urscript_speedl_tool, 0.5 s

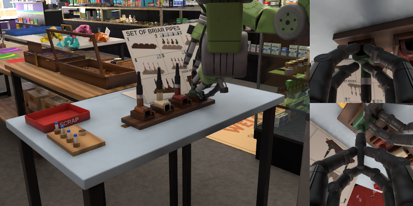R 121 254 1188, -34 94 3, -8 1 -100, 7, tips 19 -12 146, 18 11 146, -18 5 146, -18 -5 146. L 160 345 1151, -23 76 61, -93 0 -36, 5, tips 18 10 146, 18 -10 147, -18 -11 147, -18 11 147. Base. Camera 401, -1 32 95, 100 3 0

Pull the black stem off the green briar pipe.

speedl(in_tool([-0.014, 0.001, -0.043, 0.00, 0.00, 0.00]), a=5) # right
rq_move(255) # right
set_thumb([0.000, 0.000, 0.001]) # right
set_index([0.000, -0.003, 0.000]) # right
set_middle([0.000, -0.002, 0.001]) # right
set_ring([0.000, 0.002, 0.001]) # right
speedl(in_tool([0.000, 0.000, 0.000, 0.00, 0.00, 0.00]), a=5) # left
rq_move(236) # left
set_thumb([0.000, 0.000, 0.002]) # left
set_index([0.000, 0.000, 0.000]) # left
set_middle([0.000, 0.000, 0.000]) # left
set_ring([0.000, 0.000, 0.000]) # left
set_base([0.000, 0.000, 0.000])
